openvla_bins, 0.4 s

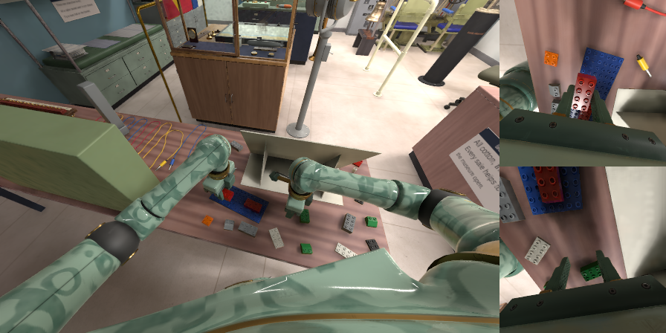R 146 147 594, 0 61 79, 35 -74 57, 49. L -93 91 589, -1 63 78, 42 -71 57, 30. Base. Camera 614, 0 -62 -79

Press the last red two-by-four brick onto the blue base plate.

200 130 127 128 117 117 114 161 129 147 129 132 134 0 128 128 128
